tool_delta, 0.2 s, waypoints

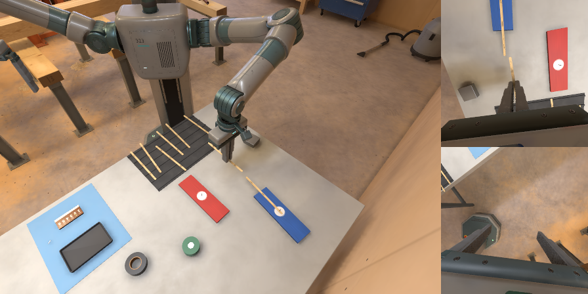R -724 520 690, 0 100 0, -100 0 -8, 128. L 23 692 520, -1 100 1, -73 0 -68, 6. Base. Camera 1608, 0 77 63, 100 0 0

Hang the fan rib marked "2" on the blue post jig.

R500500500 L573501500500501504499 B500500500
